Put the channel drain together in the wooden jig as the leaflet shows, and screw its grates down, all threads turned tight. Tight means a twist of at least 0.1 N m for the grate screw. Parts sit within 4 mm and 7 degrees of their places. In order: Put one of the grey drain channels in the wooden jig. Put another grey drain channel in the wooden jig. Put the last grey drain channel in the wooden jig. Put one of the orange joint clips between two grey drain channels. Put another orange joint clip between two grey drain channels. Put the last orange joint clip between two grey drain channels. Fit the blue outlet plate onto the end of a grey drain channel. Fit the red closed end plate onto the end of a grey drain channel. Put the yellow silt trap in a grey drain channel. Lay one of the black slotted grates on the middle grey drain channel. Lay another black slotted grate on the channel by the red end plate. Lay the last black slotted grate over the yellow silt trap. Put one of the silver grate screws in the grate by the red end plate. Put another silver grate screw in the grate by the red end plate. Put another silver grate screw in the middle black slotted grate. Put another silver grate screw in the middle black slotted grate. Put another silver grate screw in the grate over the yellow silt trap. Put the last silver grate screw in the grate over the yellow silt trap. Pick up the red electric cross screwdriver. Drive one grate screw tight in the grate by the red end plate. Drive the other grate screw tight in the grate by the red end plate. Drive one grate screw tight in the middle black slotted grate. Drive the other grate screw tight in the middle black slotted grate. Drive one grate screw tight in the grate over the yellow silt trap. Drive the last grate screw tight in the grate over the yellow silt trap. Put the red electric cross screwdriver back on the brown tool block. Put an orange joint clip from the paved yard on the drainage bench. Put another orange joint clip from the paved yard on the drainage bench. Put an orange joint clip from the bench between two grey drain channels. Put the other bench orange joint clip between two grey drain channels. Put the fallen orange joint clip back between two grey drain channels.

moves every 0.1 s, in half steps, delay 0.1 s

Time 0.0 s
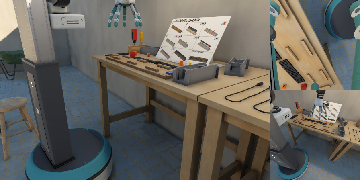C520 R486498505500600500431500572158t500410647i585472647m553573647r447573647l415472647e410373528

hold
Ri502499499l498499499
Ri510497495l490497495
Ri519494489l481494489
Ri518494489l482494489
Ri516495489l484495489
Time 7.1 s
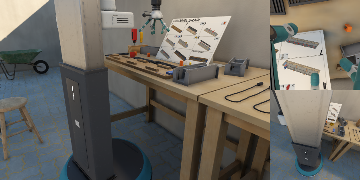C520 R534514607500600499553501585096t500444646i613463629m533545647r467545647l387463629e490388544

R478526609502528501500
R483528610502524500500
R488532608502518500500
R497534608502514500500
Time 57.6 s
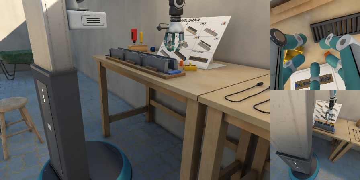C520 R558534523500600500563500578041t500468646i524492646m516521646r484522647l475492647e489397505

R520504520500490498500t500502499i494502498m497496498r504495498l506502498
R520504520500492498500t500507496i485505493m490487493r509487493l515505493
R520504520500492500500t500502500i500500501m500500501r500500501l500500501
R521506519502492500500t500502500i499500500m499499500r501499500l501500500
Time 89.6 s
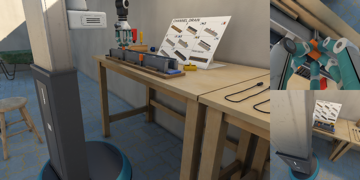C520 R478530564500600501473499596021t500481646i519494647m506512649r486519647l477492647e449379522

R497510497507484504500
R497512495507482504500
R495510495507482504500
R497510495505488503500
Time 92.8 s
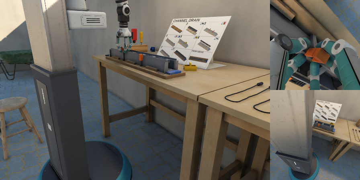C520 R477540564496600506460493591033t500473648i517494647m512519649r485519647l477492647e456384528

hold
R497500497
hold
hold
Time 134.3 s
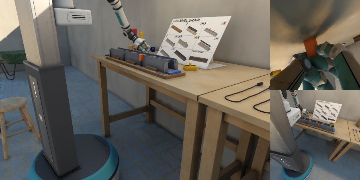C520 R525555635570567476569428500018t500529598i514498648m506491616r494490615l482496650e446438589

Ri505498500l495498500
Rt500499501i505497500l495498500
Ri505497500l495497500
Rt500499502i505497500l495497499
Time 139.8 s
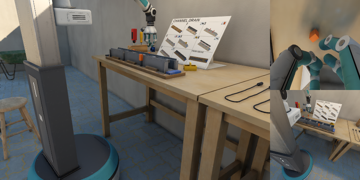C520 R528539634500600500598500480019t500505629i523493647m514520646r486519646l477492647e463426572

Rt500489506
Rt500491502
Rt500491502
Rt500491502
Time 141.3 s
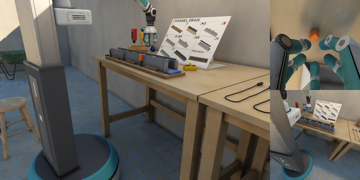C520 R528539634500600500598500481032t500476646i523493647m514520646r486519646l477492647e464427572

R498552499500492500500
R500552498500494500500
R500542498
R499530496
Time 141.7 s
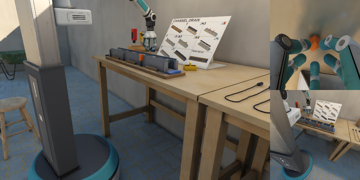C520 R528551634499600500599501486032t500476646i523493647m514520646r486519646l477492647e465435574

R499514496
R499504496
hold
hold
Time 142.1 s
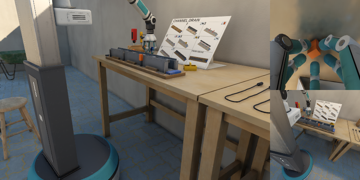C520 R528554634499600500599501486032t500476646i523493647m514520646r486519646l477492647e465437574

R500498498t500504500i495502500l505502500
hold
Ri495502500l505502500
Ri495501500l505502500
Ri494501500l505502500
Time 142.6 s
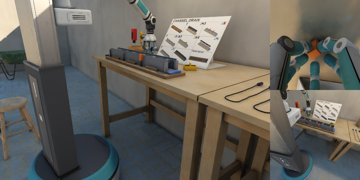C520 R528554634499600500599501486030t500479646i518494647m514520646r486519646l482494647e465437574

Ri495501500l505502500
Ri495502500l506501500
Ri494501500
Rl506499499
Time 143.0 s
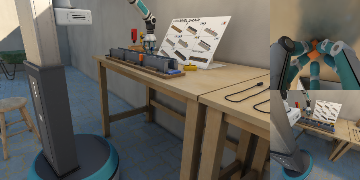C520 R528554634499600500599501486030t500479646i516495649m514520646r486519646l484496649e465437574

Ri492501498l509499498
Ri491501497
Rl508500497
hold
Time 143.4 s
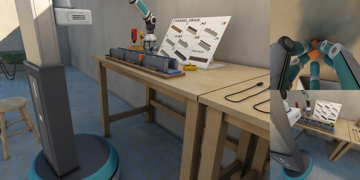C520 R528553634499600500599500486030t500479646i516496650m514520646r486519646l485495650e465437574

R499498496
R499496496
R500490498
R500482498
R497466497
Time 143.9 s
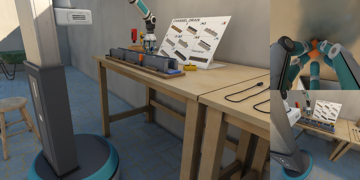C520 R528552634499600500599501486030t500479646i516496651m514520646r486519646l485495650e465435574

R494450491502498500500
R482434471500494500500
R471424452500490500500
R458424434500484500500
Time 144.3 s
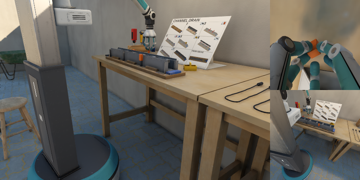C520 R525541630500600500599500489030t500479646i516496651m514520646r486519646l485495650e462419570

R449432422500482500500
R443440415498480500500
R442446412498478500500
R440452410499474502500
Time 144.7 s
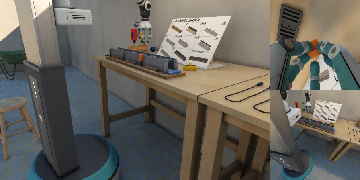C520 R513526613501600500600499503030t500479646i516496651m514520646r486519646l485495650e453396559

R440456410499474502500
R437462409498472500500
R437468407500470500500
R436474405500470502500
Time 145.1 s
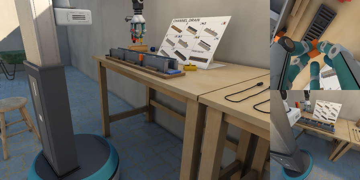C520 R500518594501600500597499524030t500479646i516496651m514520646r486519646l485495650e442381546

R434484405499470502500
R435502407498470500500
R440522410498472500500
R450544426499478502500
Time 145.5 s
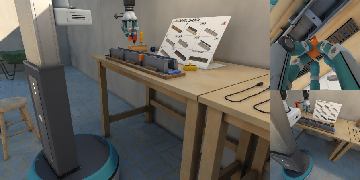C520 R485516574500600500589500546030t500479646i516496651m514520646r486519646l485495650e433373536

R463558445499484502500
R479556468498492500500
R493542487
R499522496
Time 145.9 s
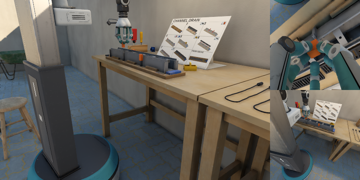C520 R478528564499600500584501555030t500479646i516496651m514520646r486519646l485495650e439376538

hold
hold
R493508498503494497500
R491518498503490495500
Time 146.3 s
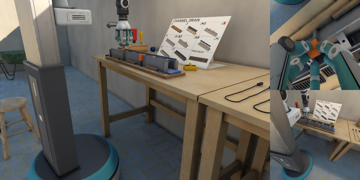C520 R478530564500600500584500555030t500479646i516496651m514520646r486519646l485495650e440377538

R493518498501492496500
R497512497
R500510498
R500508498
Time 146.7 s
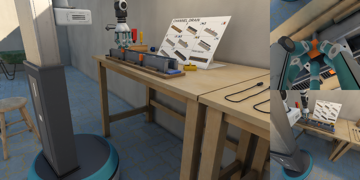C520 R477534563502600501581498559030t500479646i516496651m514520646r486519646l485495650e441378540

R502506500
R502504500
R502506500
R502508500
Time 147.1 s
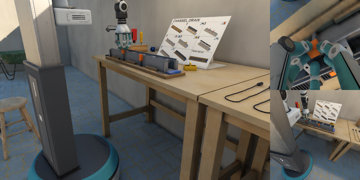C520 R477535564502600501581498559030t500479646i516496651m514520646r486519646l485495650e443379541

R500510498
R500512498
R500510498
R500508498
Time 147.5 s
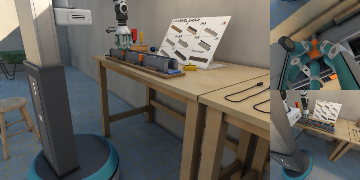C520 R478538564502600501581498559030t500479646i516496651m514520646r486519646l485495650e445381542

hold
R500502498
hold
hold
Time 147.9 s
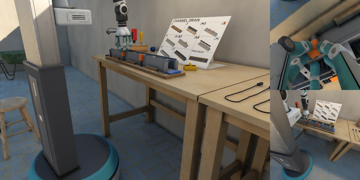C520 R478539564502600501581498559030t500479646i516496651m514520646r486519646l485495650e446382543

hold
Rt500502500i504499500l495498500
Ri505498500
Ri505498500l495499500
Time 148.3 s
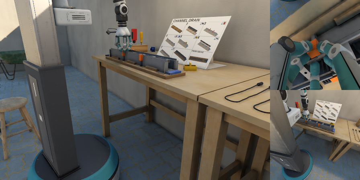C520 R478539564502600501581498559029t500480646i517495650m514520646r486519646l483494650e446382543

Ri504498500l495499500
Ri501500499l498500500
Ri499500499
Rl501500500
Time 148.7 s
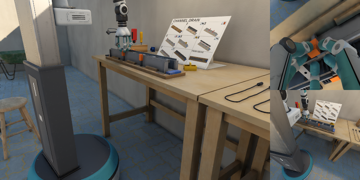C520 R478539564502600501581498559029t500481646i520494650m514520646r486519646l479493650e446382543

Ri499500500
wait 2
R497496497
R497490495
R497482497i501500499l499500499
R497474497i503499499l497499499
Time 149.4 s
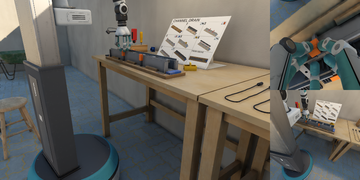C520 R477537564502600501581498559029t500481646i520494649m514520646r486519646l479493649e444380542

R500466498i505498500l496499499
R500458498500500502500i504498499l497499499
R500454498499500504500i502499499l499500498
R500454498i500500498
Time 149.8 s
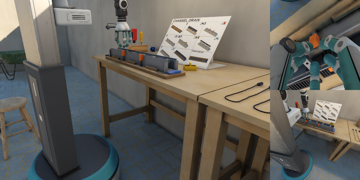C520 R477529564501600501581499559029t500481646i524492648m514520646r486519646l477492648e438376537

R501468498
R500484498
hold
hold
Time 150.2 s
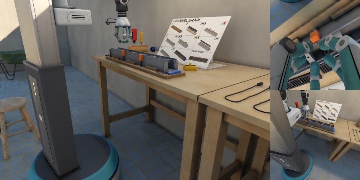C520 R477525564500600500581500559029t500481646i523493647m514520646r486519646l477492647e435374535

R500498498
hold
Rt500494500m504505500r497505500l505502500
Rl509503497
Rm504505500r496505500l511504494
Rm504505500r496506500l511504494
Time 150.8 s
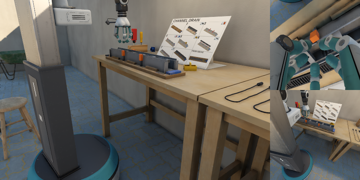C520 R477524564500600500581500559039t500476646i523493647m518524646r483524646l484495644e434374535

Rl511503493
Rl511503493
Rl510503493
Rl510503492
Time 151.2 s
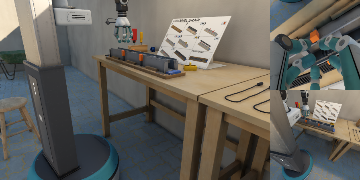C520 R477524564500600500581500559046t500475646i523493647m520528646r480528646l497499636e434374535

Rl509503492
Rl509503491
Rl508503491
Rl508503491
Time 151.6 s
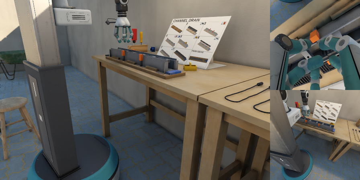C520 R477524564500600500581500559046t500475646i523493647m520528646r480528646l508502626e434374535

Rl507502490
R502498500l507502490
R508496508497490497500l507502490
R513496517496476491500l506502490
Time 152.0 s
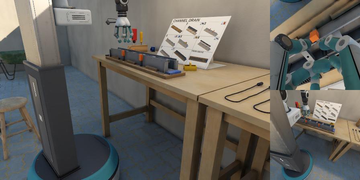C520 R478524565501600499579499561046t500475646i523493647m520528646r480528646l516505614e435374536

R522494529492460484500l505502490
R529492540486450479500l503501492
R535490547482444478500l502501493
R535490549478440477500l501500495
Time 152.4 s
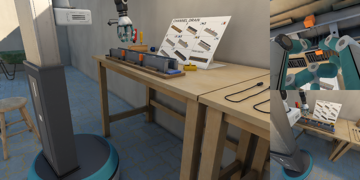C520 R485523573517598493552498585046t500475646i523493647m520528646r480528646l521507604e434375541

R538492550476440477500l500500495
R537494548472440480500l500500496
R539500548470442481500l500500496
R537508548466444482500l499500496
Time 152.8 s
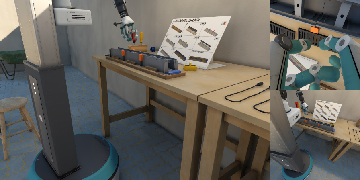C520 R494522584537592484509513599046t500475646i523493647m520528646r480528646l521507598e434380551

R538516550463444483500l499500496
R538522550461446483500l499500496
R537526548459448484500
R537528548455450485500
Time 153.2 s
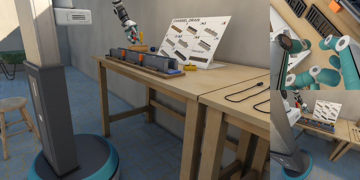C520 R502526594553582478477539589046t500475646i523493647m520528646r480528646l520507594e437387561

R537530546453452485500
R537528546451456488500
R536526542452462490500
R530524538457466492500
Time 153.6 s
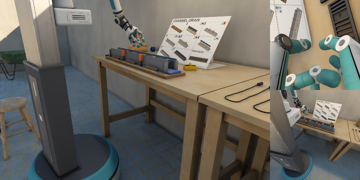C520 R512533606570565471454573551046t500475646i523493647m520528646r480528646l520507593e440405578

R523518527467476494500
R515510517478484495500
R506504507
R502498500498498499500
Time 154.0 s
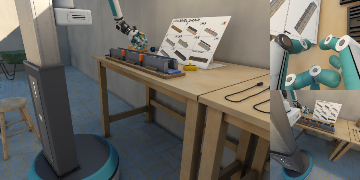C520 R516536611576557469451582530046t500475646i523493647m520528646r480528646l520507593e441413583

hold
hold
hold
B504500500
B511501500
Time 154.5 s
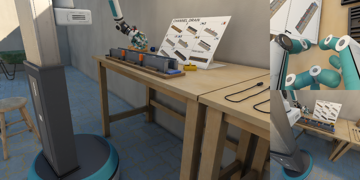C520 R516535611576557469451582530046t500475646i523493647m520528646r480528646l520507593e442413583

B520501500
R502502500 B528502500
B534502500
B538502500
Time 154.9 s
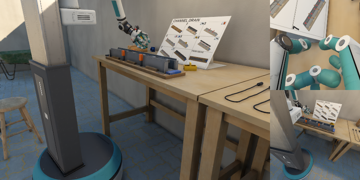C520 R524535620576557469451582530046t500475646i523493647m520528646r480528646l520507593e449414592

B542502501
B545503501
B547503500
B546503500
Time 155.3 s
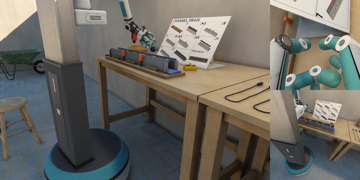C520 R537536635576557469451582530046t500475646i523493647m520528646r480528646l520507593e462414606

B544503500
B541502500
B537502500
B532502501
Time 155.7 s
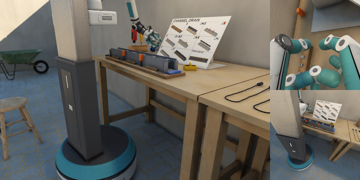C520 R550536648576557469451582530046t500475646i523493647m520528646r480528646l520507593e475413620

B525502501
B517501500
B509500500
hold
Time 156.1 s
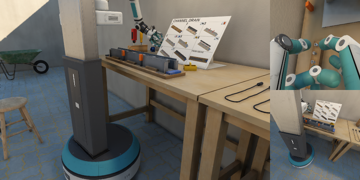C520 R555536655576557469451582530046t500475646i523493647m520528646r480528646l520507593e480413626

hold
hold
hold
hold
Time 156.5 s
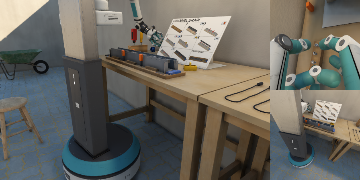C520 R555535654576557469451582530046t500475646i523493647m520528646r480528646l520507593e480413626

hold
hold
hold
R521502495
R547508490
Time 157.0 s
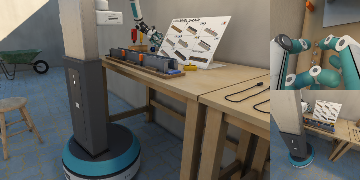C520 R555536655576557469451582530046t500475646i523493647m520528646r480528646l520507593e481414626

R566512485
R578514482
R582514481
R580514482
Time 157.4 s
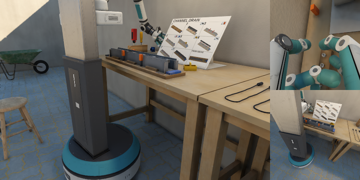C520 R571539652576557469451582530046t500475646i523493647m520528646r480528646l520507593e490420623

R575514477
R569516470
R561514464
R550514462
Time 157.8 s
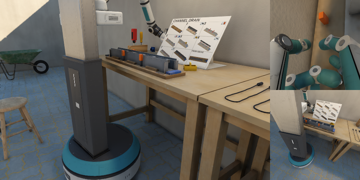C520 R587543646576557469451582530046t500475646i523493647m520528646r480528646l520507593e499426619

R539512465
R530508472
R516502483
R504500493
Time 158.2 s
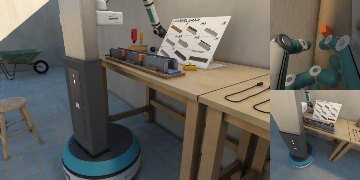C520 R595545640576557469451582530046t500475646i523493647m520528646r480528646l520507593e503428616

hold
hold
R511502487
R525504475
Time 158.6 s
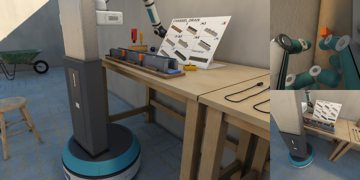C520 R596546639576557469451582530046t500475646i523493647m520528646r480528646l520507593e503428615

R531506469
R531506469
R529508470502502500500
R524508473
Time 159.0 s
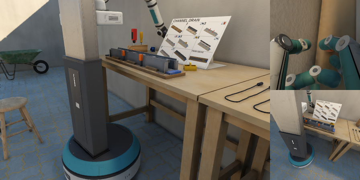C520 R603548632576557469451582531046t500475646i523493647m520528646r480528646l520507593e507431612

R517508477500500500500
R513508480
R512510482
R512508482
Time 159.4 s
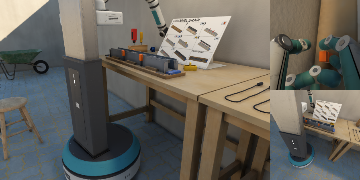C520 R606550628576557469451582531046t500475646i523493647m520528646r480528646l520507593e509432610

R507504488
R501500496
hold
hold
hold
